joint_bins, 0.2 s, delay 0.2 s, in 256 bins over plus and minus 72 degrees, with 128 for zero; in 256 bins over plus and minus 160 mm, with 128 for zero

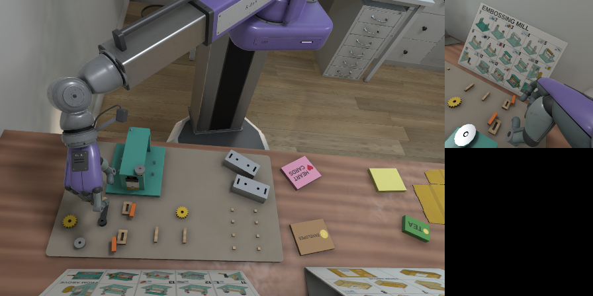R joints 56 83 210 38 -68 -48, 557 -523 123, 6 28 -96, 98 -21 0, 18, tips 17 22 105, 17 74 105, 6 36 86, -8 32 78, -18 32 70. Torso joints 697. Base. Camera 885 -457 766, -52 28 -81, 23 96 18

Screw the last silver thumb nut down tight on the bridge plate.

127 126 155 126 133 117 48 128 128 128 128 128 128 128 128 128 128 128 128 128 128 128 128 128 128 128
